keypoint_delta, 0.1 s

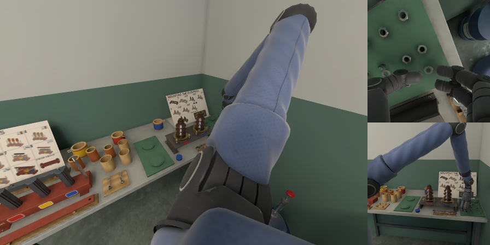R 317 618 831, -1 100 0, 5 0 -100, 24, tips 0 -24 159, 15 23 160, -15 23 160. Base. Head -68 32. Camera 641, 0 53 85, 100 0 0

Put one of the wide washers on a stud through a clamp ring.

R500506500501499497501500506t500500500i500500500m500500500 E501500
